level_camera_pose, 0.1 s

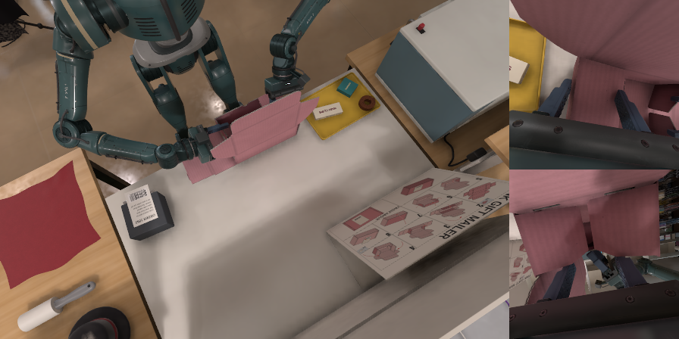R -118 885 406, 87 24 44, -46 3 89, 59. L 62 871 474, 5 84 -55, -90 -20 -40, 67. Base. Camera 1826, -4 95 31, 100 4 0
R470721352587524544454503589059 L515718369505584445410480460067 B500500500

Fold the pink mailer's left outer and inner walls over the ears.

R471723351586525544454504589058 L516722367513586450410488457067
